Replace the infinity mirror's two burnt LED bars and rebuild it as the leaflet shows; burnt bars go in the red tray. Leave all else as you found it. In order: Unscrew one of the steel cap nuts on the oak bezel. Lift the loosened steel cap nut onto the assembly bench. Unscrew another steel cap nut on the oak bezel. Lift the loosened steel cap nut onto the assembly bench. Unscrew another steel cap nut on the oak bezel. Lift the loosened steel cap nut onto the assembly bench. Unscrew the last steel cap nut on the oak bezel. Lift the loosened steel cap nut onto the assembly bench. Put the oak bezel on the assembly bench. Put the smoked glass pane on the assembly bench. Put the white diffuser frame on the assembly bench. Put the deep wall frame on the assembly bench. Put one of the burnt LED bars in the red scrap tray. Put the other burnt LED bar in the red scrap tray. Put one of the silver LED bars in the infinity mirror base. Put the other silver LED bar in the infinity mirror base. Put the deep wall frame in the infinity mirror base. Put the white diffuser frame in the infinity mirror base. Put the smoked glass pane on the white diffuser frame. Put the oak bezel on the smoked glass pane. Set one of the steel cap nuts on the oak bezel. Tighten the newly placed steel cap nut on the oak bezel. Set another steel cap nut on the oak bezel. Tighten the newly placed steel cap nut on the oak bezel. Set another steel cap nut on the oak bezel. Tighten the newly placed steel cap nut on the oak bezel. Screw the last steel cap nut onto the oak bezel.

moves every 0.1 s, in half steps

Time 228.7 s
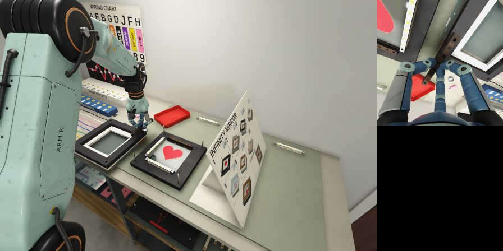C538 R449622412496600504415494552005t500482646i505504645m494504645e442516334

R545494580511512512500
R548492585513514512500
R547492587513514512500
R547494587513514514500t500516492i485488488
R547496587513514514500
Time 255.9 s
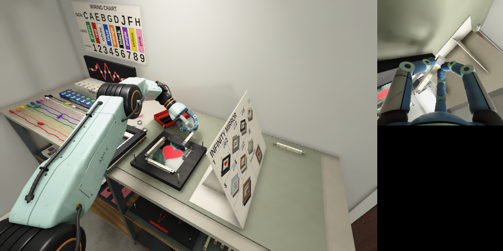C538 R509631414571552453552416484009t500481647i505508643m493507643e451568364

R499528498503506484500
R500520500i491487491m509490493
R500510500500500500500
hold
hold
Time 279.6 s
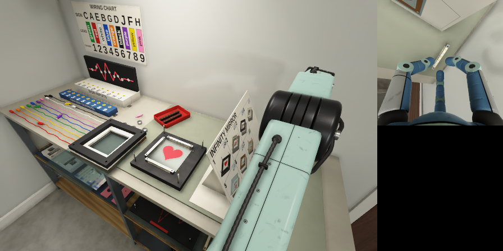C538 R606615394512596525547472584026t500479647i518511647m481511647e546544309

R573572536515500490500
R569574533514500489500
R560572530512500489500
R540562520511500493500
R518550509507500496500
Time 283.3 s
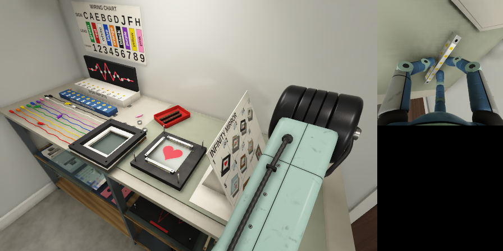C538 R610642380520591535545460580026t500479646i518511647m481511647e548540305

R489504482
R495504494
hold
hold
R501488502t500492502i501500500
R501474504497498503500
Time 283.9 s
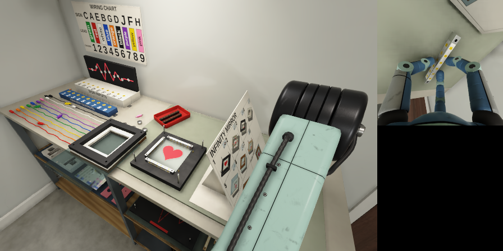C538 R609641378519592535545460580029t500475648i518511647m481511647e547537304

R505470510480498511500t500498500
R509474513461500520500t500504499
R511484512456502522500t500506499
R510498509463502518500t500504499
R505506504475500514500t500502499
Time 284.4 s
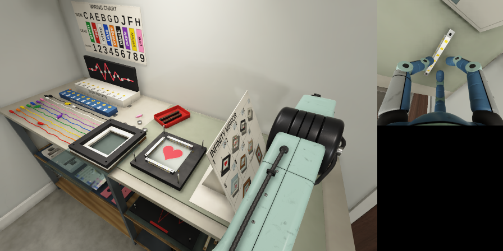C538 R610636380504600507548491587028t500477647i519511647m481511647e553556311

R500504500488500507500
R500502500495500503500
hold
hold
hold
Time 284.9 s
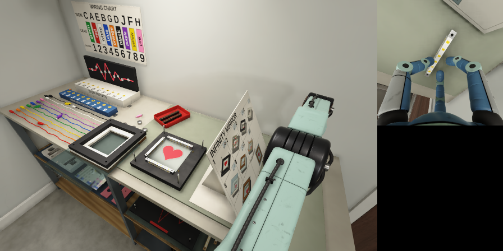C538 R610637380501600501548498588028t500478647i519511647m481511647e555566312

R498514499
R498530501498498501500
R498536501
R500536500
R500522500
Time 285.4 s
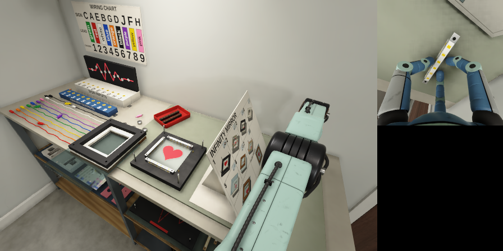C538 R610643380500600500547500588028t500478647i519511647m481511647e556571313

hold
hold
Rt500505500i496498500m504497500
hold
Rt500505500m504497500
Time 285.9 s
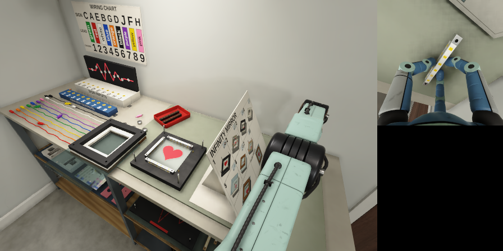C538 R610644380500600500547500588020t500482647i516509646m484509647e556571313

Rt500505500i496498500m505498500
Rt500503500i496498500m505498500
R500506500t500500499i496497500m500500499
Ri495497500m499500500
Ri495497500
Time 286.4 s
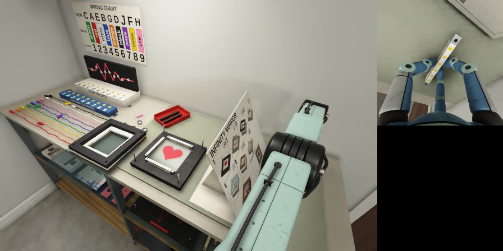C538 R610644380500600500547499588017t500482647i512508647m486509647e556571313

Rt500503499i497498499m503498499
Rt500510496i491494494m511493494
Rt500515493i484490489m518489489
Rt500516492i484489488m517489489
R502498501t500516492i489488491m510490492
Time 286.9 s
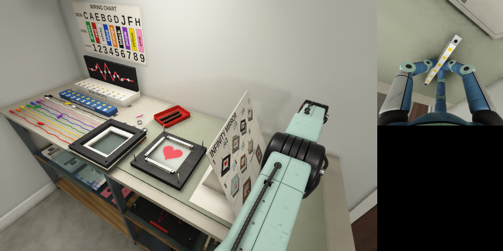C538 R610644380500600500547500588007t500484646i506507644m494507643e556571313

R502486501t500515493m509490493
R500474500t500516492i490488492m509489493
R500470500m508489493
R500478500i491487492
R500490500t500515493i487489490m513490491
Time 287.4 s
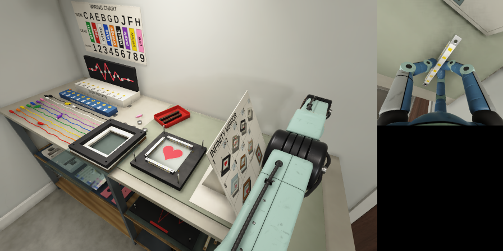C538 R610639380500600500547500588006t500484646i506506644m493506644e555569313

hold
hold
R498478499
R494452498500498500500
R474430495498482499500
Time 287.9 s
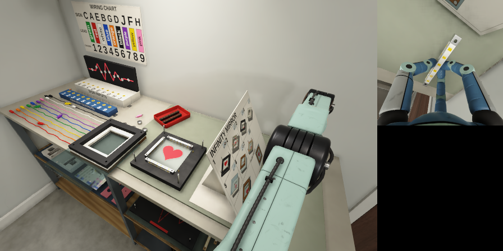C538 R609632380500600500545500589006t500484646i506506644m494506644e555565312

R454418493498464499500
R438410492498454499500
R432412490496452501500
R430414490496450501500
R428414489496448499500
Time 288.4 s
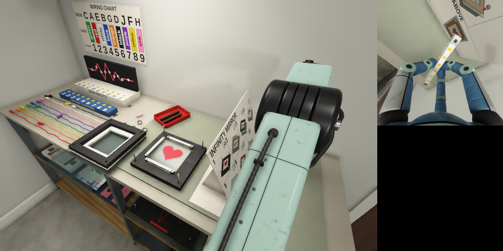C538 R591608377502600499503501600006t500484646i506506644m494506644e542539308

R429414487496450499500
R428412489496450501500
R432414490496450501500
R432416490496450501500
R426416491496450499500
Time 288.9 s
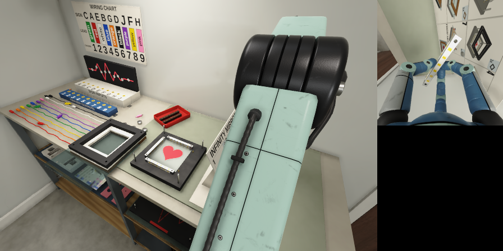C538 R572585374504600498456504590006t500484646i506506644m494506644e528521301

R421422493496450499500
R413430497496452501500
R408438500496458501500
R403448503496460501500
R398458505496462501500
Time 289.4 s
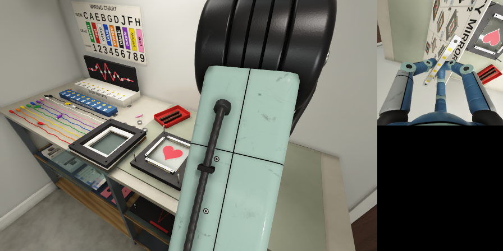C538 R547568373506600497423507564006t500484646i506506644m494506644e515512294

R393472508496464501500
R393486508496468501500
R393502510498480501500
R395520509
R400540508
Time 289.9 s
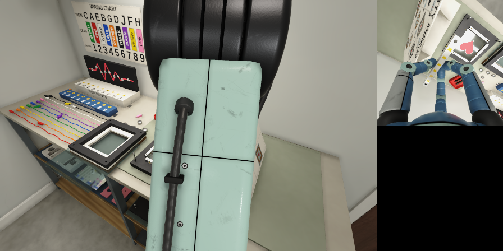C538 R518568375507600496412508547006t500484646i506506644m494506644e504509292

R408556506
R426574505
R445590503
R465600500
R480606496
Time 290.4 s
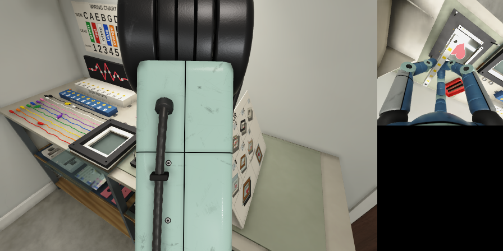C538 R502591376507600495413508548006t500484646i506506644m494506643e498510294

R489608495
R491610495502498501500
R492606498
R491606495
R491598495
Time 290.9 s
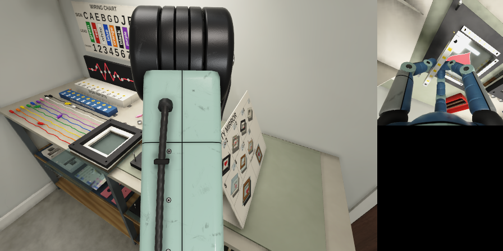C538 R500621375507600496412508547006t500484646i506506644m494506643e497516301

R493588496
R496566499
R498544499
R499524498
hold
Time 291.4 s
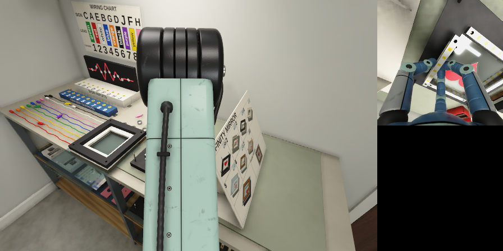C538 R499634375507600496412508547006t500484646i506506644m494506643e497521307

hold
hold
R501502498
R499504498502502499500
hold
R500500500
